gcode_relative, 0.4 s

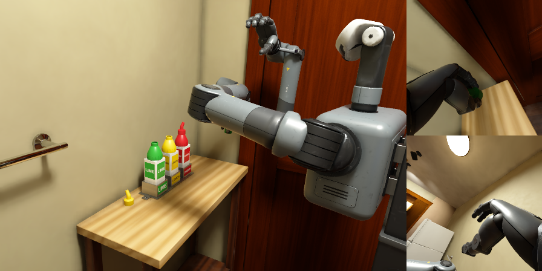R 369 18 572, -18 93 -32, 6 33 94, 68, tips 17 4 124, 27 89 125, 6 89 125, -16 89 121. L 587 -155 203, 4 -1 -100, -48 88 -2, 23, tips 16 -28 123, 25 -67 125, 6 -69 124, -14 -62 121. Base. Camera -114 829 521, 63 -73 -28, -75 -66 4

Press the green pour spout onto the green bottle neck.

T1 G91 G1 X0.0 Y0.0 Z0.0 A0.0 B0.0 C0.0 S68.9
T2 G91 G1 X13.3 Y80.3 Z42.9 A-0.5 B-0.8 C7.0 S8.6
T2 M100 (thumb) 0.0 2.0 1.0
T2 M100 (index) 0.0 -2.2 1.1
